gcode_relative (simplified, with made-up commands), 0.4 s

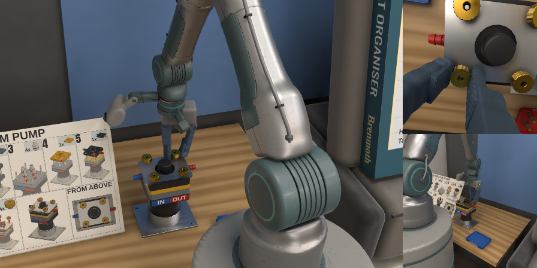R 503 100 182, -1 0 -100, 12 99 0, 22. Base. Camera -619 366 1086, 77 -24 -59, -26 -96 5

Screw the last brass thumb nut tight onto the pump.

G91 G1 X2.8 Y-1.3 Z-1.0 A0.2 B0.5 C-16.5 S11.8
